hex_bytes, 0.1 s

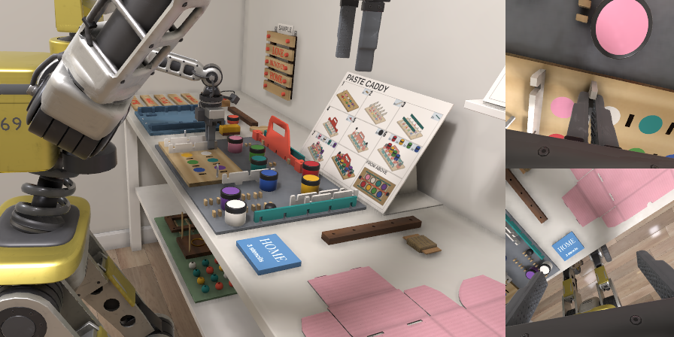R 145 79 647, 0 100 0, 4 0 -100, 110. L -106 448 1310, 0 100 0, 41 0 -91, 5. Base. Camera 487, 2 37 93, 100 -6 0

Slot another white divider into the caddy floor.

8008008008008008000008008008008038077FFDC5800800800
